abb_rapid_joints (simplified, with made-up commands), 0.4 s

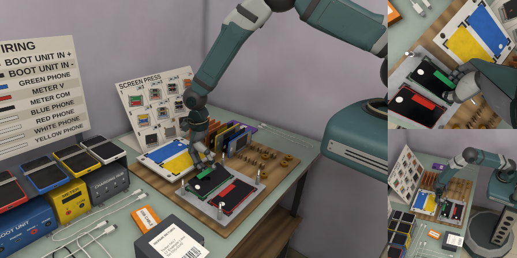R joints -32 56 94 39 27, 425 260 65, -71 -12 -70, 70 1 -71, 28, tips 15 25 125, 24 68 125, 6 69 125. Torso joints 742. Base. Camera -70 735 563, 69 -56 -46, -63 -77 1
MoveAbsJ [-31.8,56.2,94.4,38.9,26.7], v10, fine, tool0;
g_MoveTo 28.1;
Set_thumb [15.1,25.3,124.5];
Set_index [24.2,68.4,125.1];
Set_middle [5.9,68.5,124.9];
Set_torso [742.5];
Set_base [0.0,0.0,0.0];

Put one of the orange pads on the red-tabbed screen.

MoveAbsJ [-31.7,52.4,103.3,24.4,26.2], v150, fine, tool0;
g_MoveTo 28.4;
Set_thumb [14.9,24.9,124.6];
Set_index [23.7,68.4,125.0];
Set_middle [5.8,68.5,124.8];
Set_base [-0.1,0.0,0.0];
